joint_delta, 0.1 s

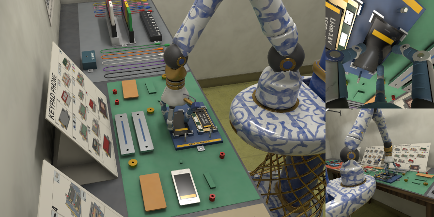R joints 23 24 24 125 -17 34 14, 424 -14 35, -1 0 -100, 100 -2 -1, 58, tips 0 -39 146, 30 19 146, -30 19 146. Torso joints 504. Base. Camera 662 822 768, -18 -77 -62, -97 23 -1

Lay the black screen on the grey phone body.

R499502499499499500501510t500495500i508503500m492503500 B500500500
